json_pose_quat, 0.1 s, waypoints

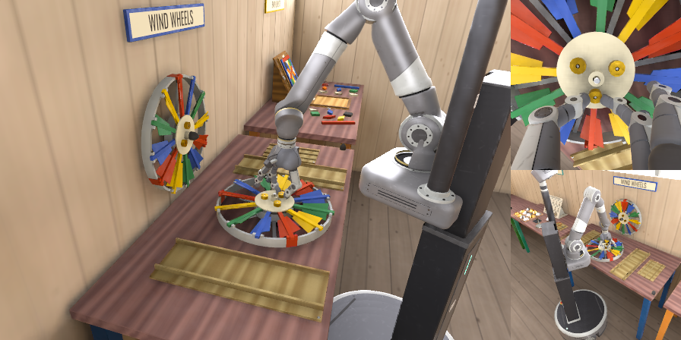R 408 213 881, 2 0 -100, 100 -1 2, 17, tips 0 -22 174, 30 96 176, 0 18 177, -30 95 176. Base. Camera -291 1059 1520, 63 -63 -46, -70 -71 2
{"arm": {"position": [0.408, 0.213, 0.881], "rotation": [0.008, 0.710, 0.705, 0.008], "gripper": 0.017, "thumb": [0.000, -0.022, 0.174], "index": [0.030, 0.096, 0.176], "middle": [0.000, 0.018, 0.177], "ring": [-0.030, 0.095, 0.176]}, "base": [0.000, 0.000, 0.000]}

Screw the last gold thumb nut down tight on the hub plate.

{"arm": {"position": [0.408, 0.218, 0.881], "rotation": [0.009, 0.708, 0.706, 0.009], "gripper": 0.023, "thumb": [0.000, -0.026, 0.174], "index": [0.030, 0.097, 0.176], "middle": [0.000, 0.021, 0.177]}, "base": [0.000, 0.000, 0.001]}
